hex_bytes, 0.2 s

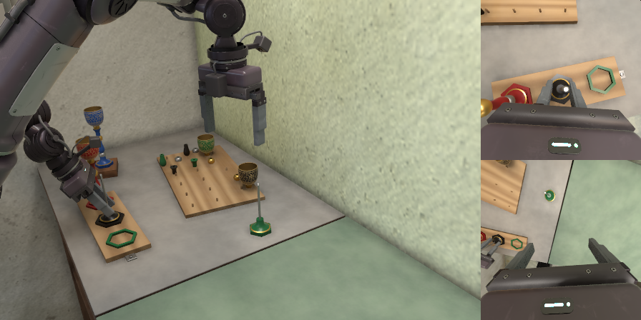R -31 295 773, 0 100 0, 76 0 -65, 110. L -353 537 945, 50 86 11, 21 0 -98, 32. Base. Camera 1406, -3 42 91, 100 6 0

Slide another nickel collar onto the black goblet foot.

8047FF8028008008000008A07EF6F7800800800B50800800800
